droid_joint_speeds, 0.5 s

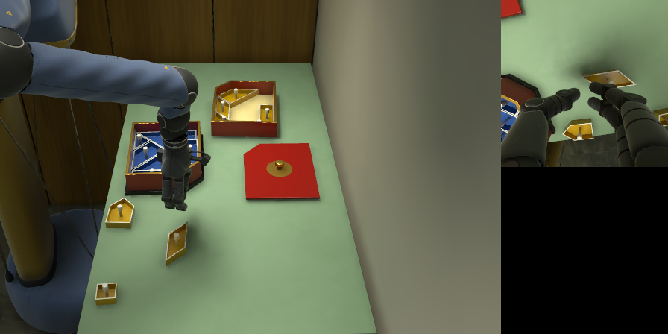R joints 88 92 -120 124 -62 -17 -128, 392 -586 911, 0 0 -100, -42 -91 0, 14, tips 0 -19 177, 15 17 178, -15 17 178. Torso joints 883. Base. Camera 291 -1763 1955, 19 76 -62, 97 -23 2

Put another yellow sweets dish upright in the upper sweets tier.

[0.10, 0.22, -0.07, -0.07, -0.01, 0.05, -0.24, 0.91, 0.000, 0.000, 0.000, 0.000, 0.000, 0.000, 0.000, 0.000, 0.000, 0.001, 0.000, 0.000, 0.002]
